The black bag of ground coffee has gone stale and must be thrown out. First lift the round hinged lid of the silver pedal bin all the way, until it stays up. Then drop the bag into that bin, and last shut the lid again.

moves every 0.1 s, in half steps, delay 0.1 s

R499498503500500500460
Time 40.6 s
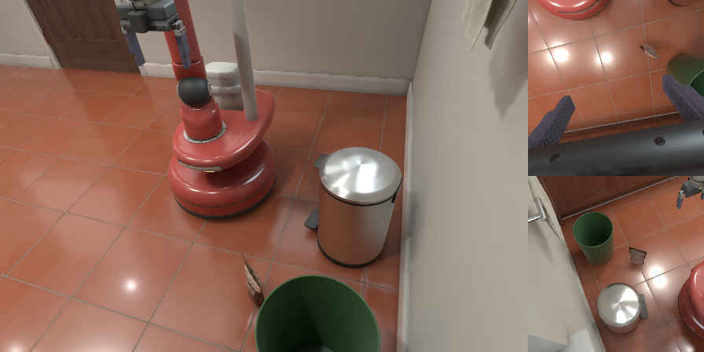C543 R438575428500600500595500470110e427544510

R512512500500498496460
R531532498499496487460
R552554498499494478460
R568570498499490470472
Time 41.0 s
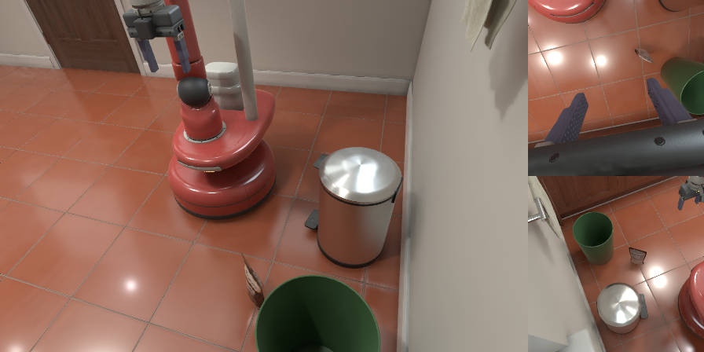C543 R443580428506600500596494472067e427544511

R578580499499488466500
R580584503498490464500
R577584506498490464500
R577586509498488464500
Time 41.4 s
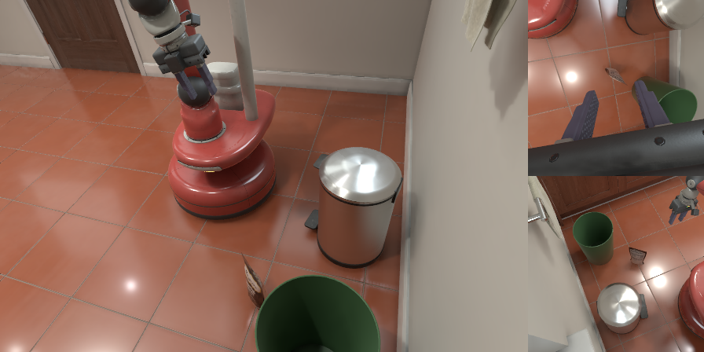C543 R459597428530595501593471479046e427544513

R576586512497488463500
R575586515497490463500
R572584517498490464500
R569586520498488464500
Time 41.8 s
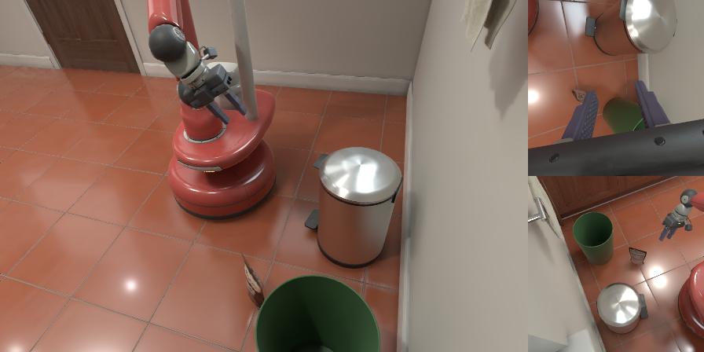C543 R475616430554584503584447487046e427544512

R567586524496488465500
R567586528498490464500
R565586532498490464500
R561586534498488464500
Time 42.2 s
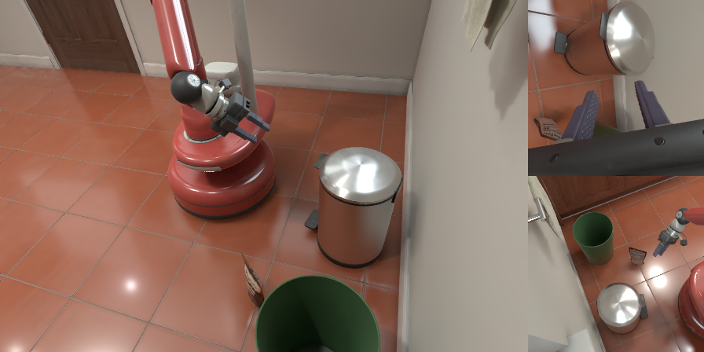C543 R490635436573568508568427493046e429545503

R558584536498488464500
R557584539498490464500
R554584543498490464500
R552582546498488464500
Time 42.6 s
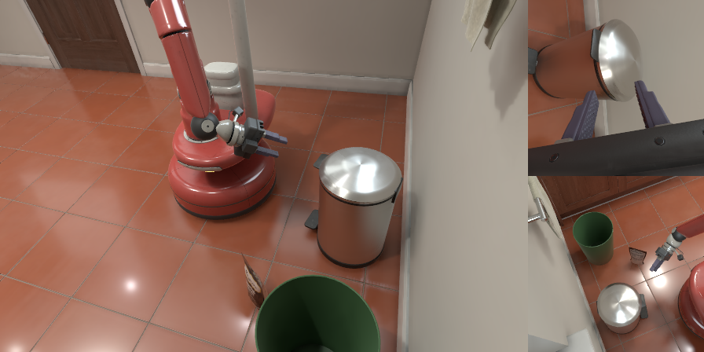C543 R502653443587547514548412499046e431550482

R548580548496488465500
R547578549497490467500
R537566544497492471500e530600395
R525548532497494479500
